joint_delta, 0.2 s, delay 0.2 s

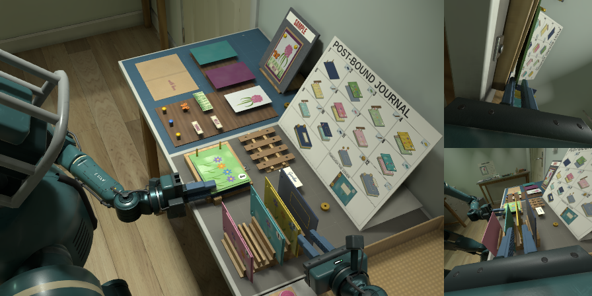R joints 53 38 -29 70 -60 87 -72, 548 -183 160, 1 95 -30, 100 1 4, 18. L joints 17 40 -64 124 -58 -60 4, 457 109 45, 99 -15 3, -1 11 99, 13. Torso joints 301. Base. Camera 146 -652 1021, 29 64 -71, 92 -40 0

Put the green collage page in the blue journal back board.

L501466491495497486474501 B500500500
